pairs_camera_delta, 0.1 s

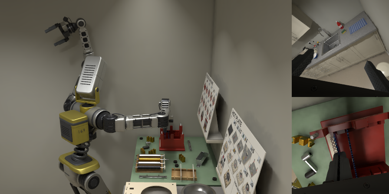R 136 238 2121, 1 95 32, 100 1 -5, 2. L -600 -377 1905, -88 47 -6, 22 53 82, 110. Base. Camera 1806, -1 -96 -29

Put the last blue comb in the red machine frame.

R: position x=+0 y=+5 z=+2 rotation rx=-1.8 ry=+0.0 rz=-0.1 grip=-2 | L: position x=+0 y=+0 z=+0 | base forward=+0 left=+0 turn_left=+0.0
